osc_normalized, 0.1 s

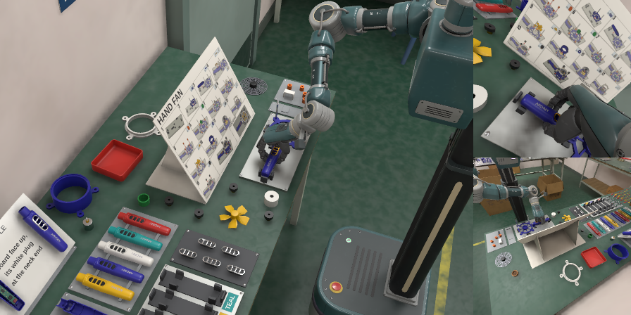R 425 97 781, 0 0 -100, 100 0 0, 25, tips 15 27 124, 23 67 125, 6 67 125, -10 40 63, -21 39 56. Base. Camera 194 1232 1963, 20 -67 -72, -94 -34 5

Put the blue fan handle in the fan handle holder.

[0.000, 0.000, 0.025, 0.000, 0.000, 0.000, 0.79, 0.000, 0.000, 0.000, 0.000, 0.000, 0.000, 0.000, 0.000, 0.000, 0.000, 0.000, 0.000, -0.004, 0.001, -0.010, 0.000, 0.000, 0.000]
